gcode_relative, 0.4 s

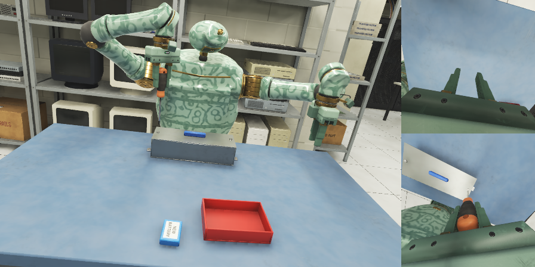R 426 -139 258, 1 1 -100, 62 -78 0, 31. L 520 398 149, 0 0 -100, 100 -1 0, 36. Base. Camera 1380 -23 463, -93 4 -36, 0 99 12

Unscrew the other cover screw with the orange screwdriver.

T1 G91 G1 X-0.6 Y-0.2 Z0.4 A0.3 B0.4 C-44.3 S0.2
